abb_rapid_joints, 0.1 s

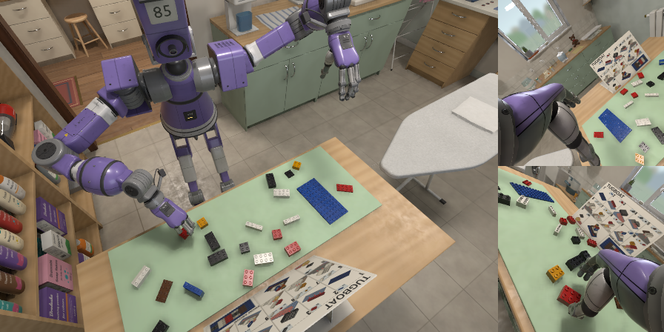R joints 94 58 -84 117 60 -52 28, 488 -139 933, 0 0 -100, 80 60 0, 55, tips 15 12 124, 24 82 125, 6 83 125, -10 40 66. L joints 35 109 25 98 107 -86 15, 402 420 1299, 0 0 -100, -100 0 0, 96, tips 15 12 123, 21 -106 124, 4 -106 125, -13 -107 122. Torso joints 451. Base. Camera 922 -19 1729, -59 19 -79, 34 94 -3
T_ROB_R: MoveAbsJ [94.4,58.2,-83.8,116.5,59.7,-51.5,28.1], vmax, fine, tool0;
T_ROB_R: g_MoveTo 55.4;
T_ROB_R: Set_thumb [15.1,11.8,124.3];
T_ROB_R: Set_index [23.8,81.8,125.4];
T_ROB_R: Set_middle [6.0,82.6,125.3];
T_ROB_R: Set_ring [-9.9,40.3,66.1];
T_ROB_L: MoveAbsJ [35.0,109.2,24.5,97.6,106.9,-85.6,15.0], vmax, fine, tool0;
T_ROB_L: g_MoveTo 96.0;
T_ROB_L: Set_thumb [15.0,12.0,123.1];
T_ROB_L: Set_index [21.1,-105.7,124.2];
T_ROB_L: Set_middle [4.0,-106.2,125.3];
T_ROB_L: Set_ring [-12.6,-106.9,121.5];
Set_torso [451.4];
Set_base [0.0,0.0,0.0];

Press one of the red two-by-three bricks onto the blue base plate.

T_ROB_R: MoveAbsJ [92.4,58.0,-84.3,115.7,57.6,-50.0,28.6], vmax, fine, tool0;
T_ROB_R: g_MoveTo 46.3;
T_ROB_R: Set_thumb [15.1,16.8,124.3];
T_ROB_R: Set_index [23.8,76.8,125.4];
T_ROB_R: Set_middle [6.0,77.6,125.3];
T_ROB_R: Set_ring [-10.1,40.4,66.3];
T_ROB_L: MoveAbsJ [34.9,109.3,24.6,97.5,106.9,-85.6,15.1], vmax, fine, tool0;
